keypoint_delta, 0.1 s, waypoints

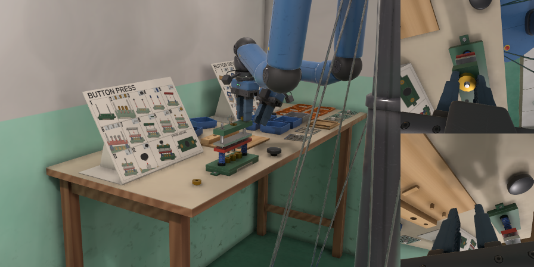R 226 403 1780, -40 86 -31, 62 0 -78, 25. L 148 345 1595, 0 100 0, 53 0 -85, 26. Base. Camera 502, 0 25 97, 100 0 0

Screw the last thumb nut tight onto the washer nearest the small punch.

R500500500 L501500500489499506510499495 B500500499
